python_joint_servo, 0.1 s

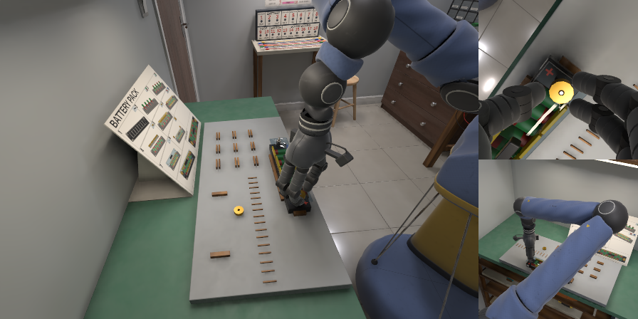R joints -36 131 45 125 -71 25 151, 610 -335 910, 1 0 -100, 100 10 1, 25, tips 0 -25 177, 15 23 178, -15 23 178. Torso joints 468. Base. Camera 930 -92 1332, -40 -66 -64, -83 55 -5
arm.servo_j([-0.629, 2.282, 0.780, 2.180, -1.243, 0.444, 2.632])
arm.gripper.move(0.025)
arm.move_thumb(0.000, -0.025, 0.177)
arm.move_index(0.015, 0.023, 0.178)
arm.move_middle(-0.015, 0.023, 0.178)
torso.move(0.468)
base.move(0.000, 0.000, 0.000)

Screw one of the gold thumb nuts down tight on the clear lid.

arm.servo_j([-0.608, 2.298, 0.746, 2.177, -1.221, 0.451, 2.211])
arm.gripper.move(0.026)
arm.move_thumb(0.000, -0.025, 0.176)
arm.move_index(0.015, 0.024, 0.178)
arm.move_middle(-0.015, 0.024, 0.178)
